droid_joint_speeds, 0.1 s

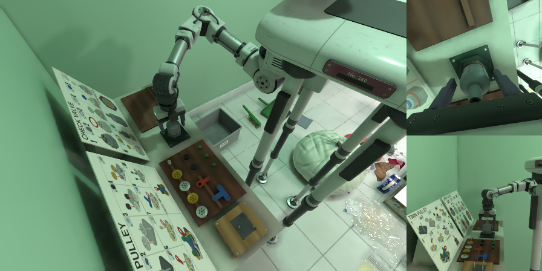R joints 2 109 -90 120 -73 81 137, 446 358 62, -1 0 -100, -34 -94 1, 80. Torso joints 556. Base. Camera -26 678 744, 41 -44 -80, -74 -68 -1

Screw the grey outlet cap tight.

[0.03, 0.10, 0.18, -0.05, 0.18, 0.12, -0.05, 0.27, 0.000, 0.000, 0.000, 0.00]
